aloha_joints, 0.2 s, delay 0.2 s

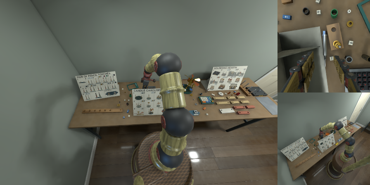R joints 15 22 31 82 12 50 -88, 611 -109 153, -5 17 -98, 91 -40 -11, 48. Torso joints 273. Base. Camera 48 163 937, 57 -22 -79, -36 -93 0
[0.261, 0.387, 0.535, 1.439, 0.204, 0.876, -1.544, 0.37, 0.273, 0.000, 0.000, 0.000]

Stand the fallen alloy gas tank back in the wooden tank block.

[0.277, 0.442, 0.579, 1.435, 0.223, 0.783, -1.558, 0.20, 0.273, 0.000, 0.000, 0.000]
